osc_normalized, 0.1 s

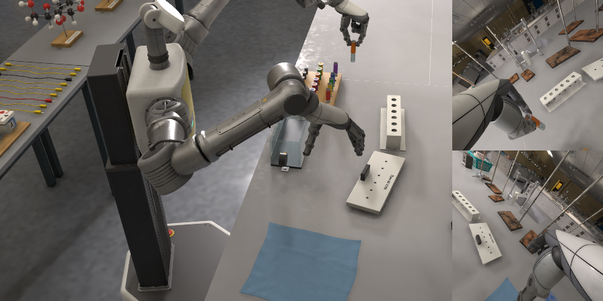R 521 -498 303, 0 0 -100, 100 0 0, 104, tips 9 -10 133, 25 112 135, 7 113 135, -11 113 131. L 695 127 251, -1 0 -100, -96 29 1, 3, tips 16 -36 135, 17 -63 136, 7 -48 69, -11 -45 61. Base. Camera 331 -1611 1184, -5 79 -61, 100 -1 -9

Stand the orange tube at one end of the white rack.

[-0.001, -0.002, -0.001, 0.000, 0.000, 0.000, -1.00, 0.000, 0.000, 0.000, 0.000, 0.000, 0.000, 0.000, 0.000, 0.000, 0.000, 0.000, 0.000, 0.048, -0.143, 0.031, 0.000, 0.000, 0.000, 0.99, 0.000, 0.000, 0.000, 0.000, 0.000, 0.000, 0.000, 0.000, 0.000, 0.000, 0.000, 0.000, 0.000, 0.000, 0.000]
